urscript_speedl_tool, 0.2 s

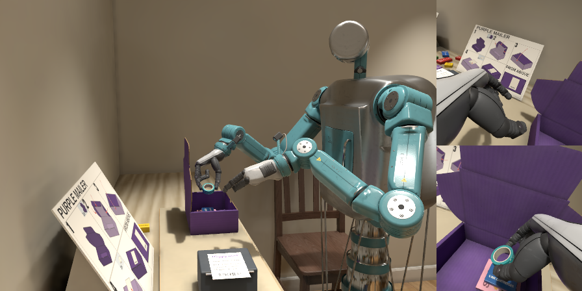R -39 327 1262, 4 89 -46, -100 1 -8, 24, tips 15 18 124, 15 69 125, 6 45 63. L 44 273 1045, -63 57 52, 64 0 77, 33, tips 15 -14 124, 15 -80 126, 7 -44 74. Base. Camera 456, 0 15 99, 100 0 0

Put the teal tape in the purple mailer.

speedl(in_tool([0.163, -0.008, 0.113, -0.10, -0.13, 0.27]), a=5) # right
rq_move(230) # right
set_thumb([0.000, 0.000, 0.000]) # right
set_index([0.000, 0.000, 0.000]) # right
set_middle([0.000, 0.000, 0.000]) # right
speedl(in_tool([0.000, 0.000, 0.000, 0.00, 0.00, 0.00]), a=5) # left
rq_move(167) # left
set_thumb([0.000, 0.000, 0.000]) # left
set_index([0.000, 0.000, 0.000]) # left
set_middle([0.000, 0.000, 0.000]) # left
set_base([0.000, 0.000, 0.00])
